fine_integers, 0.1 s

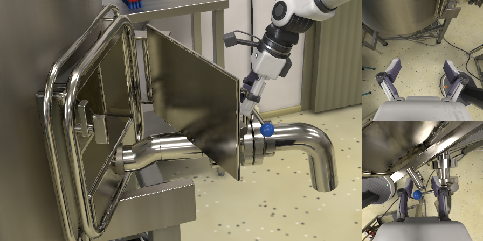R 598 -589 1065, 38 22 -90, 50 -86 0, 45. L 545 268 1192, 54 -55 -64, -75 -66 -5, 96. Camera 161 429 1687, 44 -74 -51, -88 -48 -5
59830,-58864,106550,-28481,-7660,-6587,4537,54481,26756,119187,23615,-10940,11353,9599

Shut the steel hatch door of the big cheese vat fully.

59954,-58608,106697,-28523,-7535,-6584,589,54477,26753,119193,23603,-10940,11369,9600
